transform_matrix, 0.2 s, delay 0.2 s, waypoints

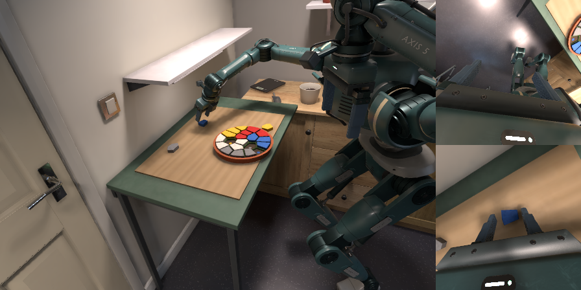R 597 -341 53, 33 -33 -88, -71 -71 0, 53. L 284 306 347, 0 0 -100, 0 -100 0, 110. Base. Camera 539 776 626, 0 -83 -55, -99 6 -10
right matrix: 0.625 -0.708 0.330 0.597 -0.627 -0.707 -0.329 -0.341 0.466 -0.001 -0.885 0.053; gripper: 0.053
left matrix: 1.000 0.000 0.000 0.284 0.000 -1.000 0.000 0.306 0.000 0.000 -1.000 0.347; gripper: 0.110
base: 0.000 0.000 0.000

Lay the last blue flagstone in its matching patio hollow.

right matrix: 0.618 -0.717 0.322 0.597 -0.638 -0.697 -0.327 -0.341 0.459 -0.004 -0.888 0.033; gripper: 0.046
left matrix: 1.000 0.000 0.000 0.283 0.000 -1.000 0.000 0.306 0.000 0.000 -1.000 0.348
base: 0.000 -0.001 0.000
